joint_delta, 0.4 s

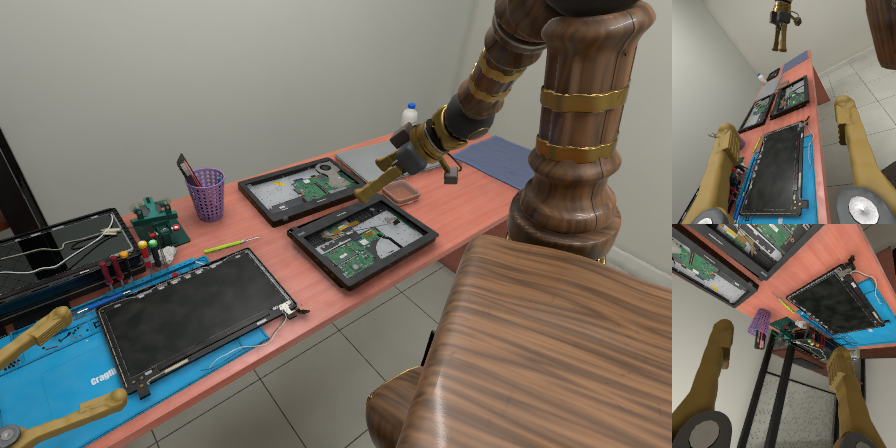R joints 171 -10 -53 145 -93 42 -126, 331 -403 308, 65 -2 -76, -4 100 -6, 100. L joints 125 28 22 90 46 -77 30, 463 96 302, -24 -97 -9, -92 26 -31, 100. Torso joints 361. Camera 140 207 687, 31 -73 -61, -90 -44 6

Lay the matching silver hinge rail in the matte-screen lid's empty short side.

R491491497504527489500456 L511516488508488490501500
